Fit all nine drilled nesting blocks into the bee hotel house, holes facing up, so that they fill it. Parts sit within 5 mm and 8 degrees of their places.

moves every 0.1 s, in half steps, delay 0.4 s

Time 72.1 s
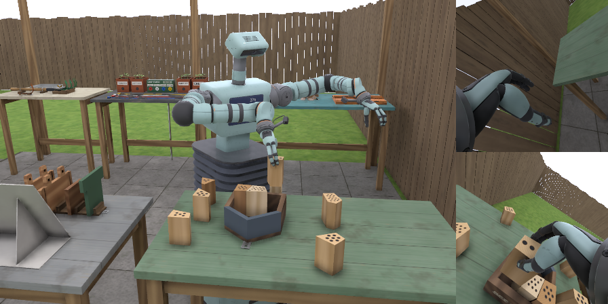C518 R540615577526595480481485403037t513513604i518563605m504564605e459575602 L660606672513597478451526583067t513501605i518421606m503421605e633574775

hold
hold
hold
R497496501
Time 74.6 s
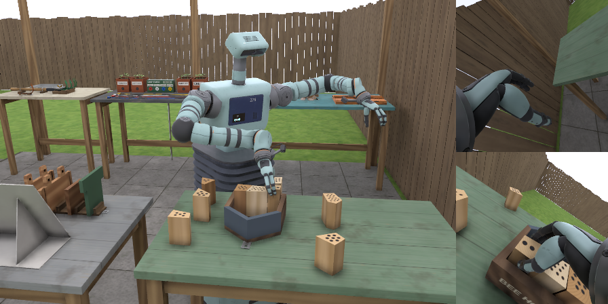C518 R539641576526595482482486403037t512513605i518562605m504564605e458591603 L660606672513597478451526583067t513501605i518421606m503421605e633574774

Rt500504500i500498500m500499500
R497498501t500499500i500501500m500501500
R499496502t500498500i500501500m500501500
R499488504501492503500t500498500i500502500m500502500
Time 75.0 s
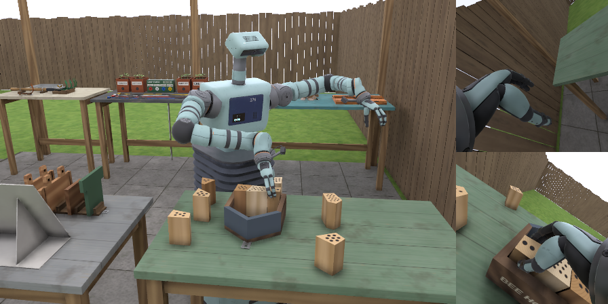C518 R539643576526595482482486403037t512513605i518562605m504564605e458592603 L660606672513597478451526583067t513501605i518421606m503421605e633574774

R499476508502480505500t500498500i500502500m500502500
R500462513501458509500t500495500i500506500m500505500e470464500
R501454520502438511500t500490500i500513500m500510500
R501466526501426515500t500486500i500518499m500515500
R503484527498420516500t500484499i500514500m500517500
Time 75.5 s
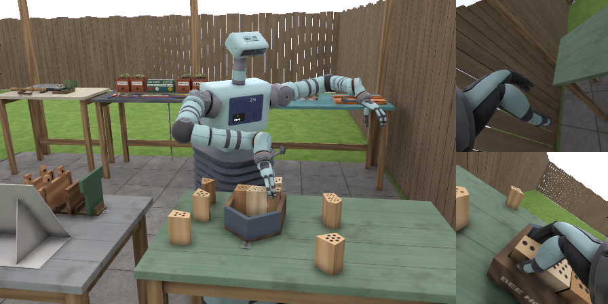C518 R539643576526595482482487402041t512511605i518564605m504565605e458591603 L660606672513597478451526583067t513501605i518421606m503421605e633574774

R506494525496418516500t500490499i500508500
R506496525495416515500i500503499
R504496525492416512500
R505496527490418511500
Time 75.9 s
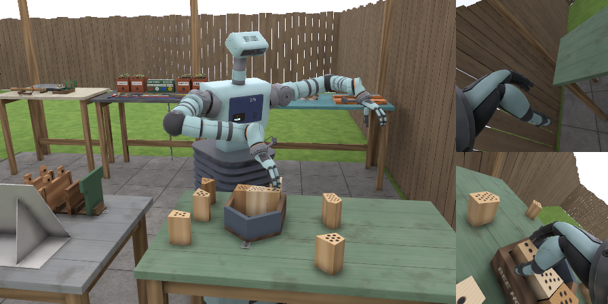C518 R540635581522597494527488405062t512502605i518578606m503576606e449584604 L660606672513597478451526583067t513501605i518421606m503421605e633574775

R504498529488418510500
R504498531487418508500
R503498529485418505500
R503498529484416503500
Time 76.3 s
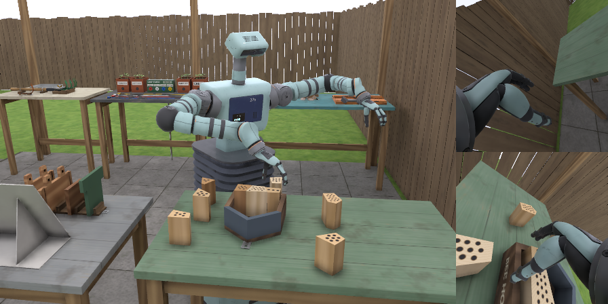C518 R541635586511599500580491440080t512492604i518585606m503587606e444580605 L660606672513597478451526583067t513501605i518421606m503421605e633574774

R503498529483416500500
R503498529484416496500
R502498530485416495500
R500500530486416493500
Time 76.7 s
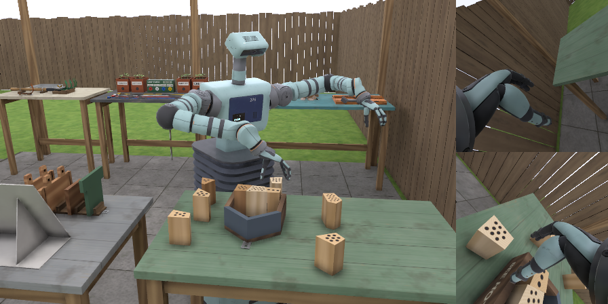C518 R542635592506600494600494499080t512492604i518584606m503587606e445579605 L660606672513597478451526583067t513501605i518421606m503421605e633574774

R501504528486418491500
R501506526487418489500
R499506525490420488500e544518495
R500504523493428489500e544512497
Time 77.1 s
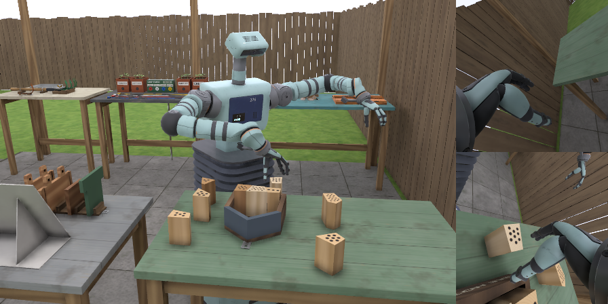C518 R543635598514598488580496560080t512492604i518584606m503587606e450585604 L660606672513597478451526583067t513501605i518421606m503421605e633574774

R501504515496450492500e534508500
R499500508498472495500
R496498505499488497500
hold
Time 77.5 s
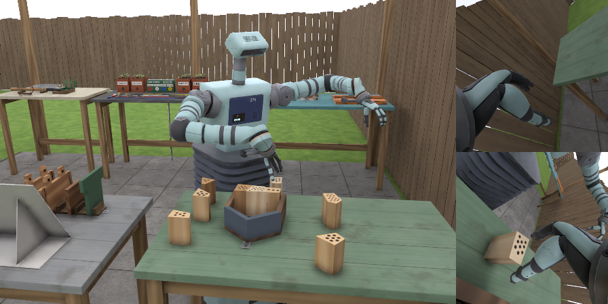C518 R544636604529595492529499596080t512492604i518584606m503587606e458591603 L660606672513597478451526583067t513501605i518421606m503421605e633574774

R497498501
hold
hold
hold
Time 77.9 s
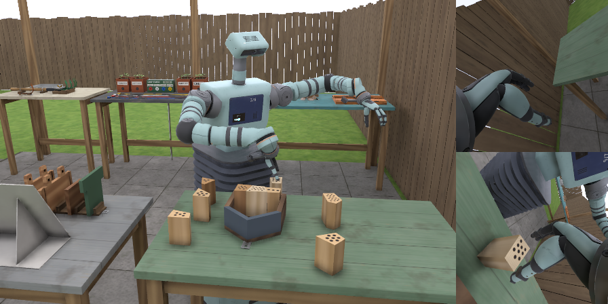C518 R545637607534594499503500600080t512492604i518584606m503587606e462592603 L660606672513597478451526583067t513501605i518421606m503421605e633574775

R497504501t500507501i500499500m500496500
R497514501
R498528499i500500499m500496500
R498536499t500502500i500502499m500496500
R497530501m500496500
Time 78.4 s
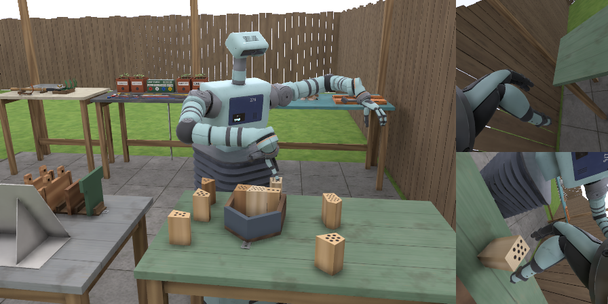C518 R545637607534594499503500600080t512492604i518583606m503587606e462592603 L660606672513597478451526583067t513501605i518421606m503421605e633574775

R497518501i500505499
R497508501t500503501m500501500
R497500501t500508501i500501500m500498500
Rt500509501i500497501
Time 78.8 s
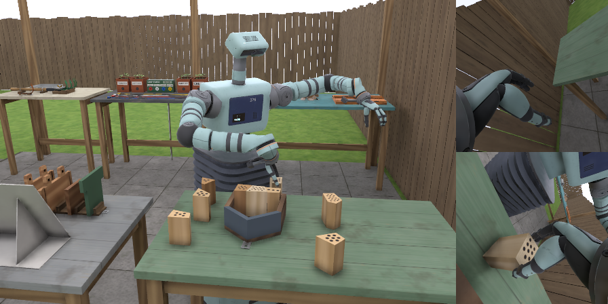C518 R545644607534594499503500600069t512499605i517579607m504582605e463596603 L660606672513597478451526583067t513501605i518421606m503421605e633574775

Rt501509500i500496501m500497500
Rt501508500i500496501
Rt500508500i500495501m500498500
R497494501t500509500i500494501m500496500
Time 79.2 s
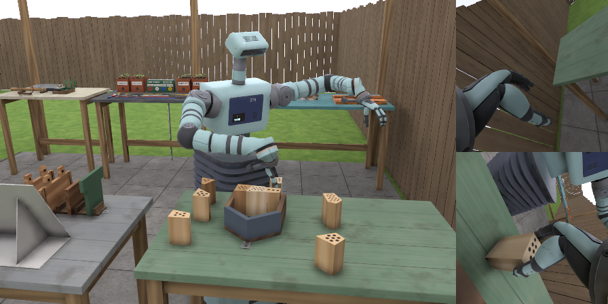C518 R545646607534594499503500600066t512503606i517582606m504580605e463597604 L660606672513597478451526583067t513501605i518421606m503421605e633574775

R496484501
R494468498500504500500t500510500
R484434486498522499500
R470400472500540500500t500510499i500497500
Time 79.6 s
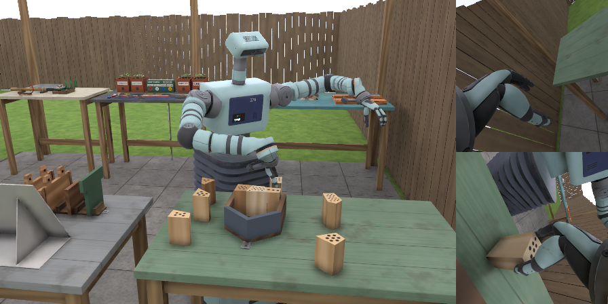C518 R545646607534594499503500600062t513505606i518580607m504579605e463597604 L660606672513597478451526583067t513501605i518421606m503421605e633574775

R455382460500558500500
R447382451500570500500e417424513
R445406446501576498500t500511500i500495500m500494500e418432522
R447436447501576498500e424448528
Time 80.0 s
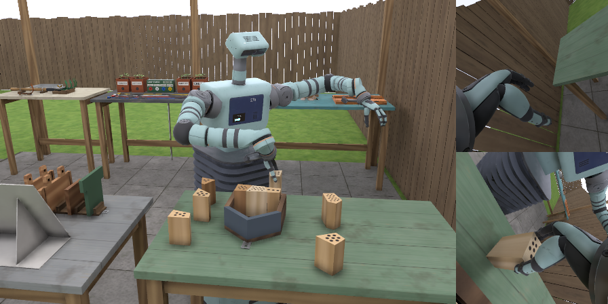C518 R544639605534594496511501599060t513505606i518578607m504578605e459593603 L660606672513597478451526583067t513501605i518421606m503421605e633574775

R447466445500576500500e436458530
R448488443500576500500 Le503508499
R447498445501576498500
R447502445501576498500
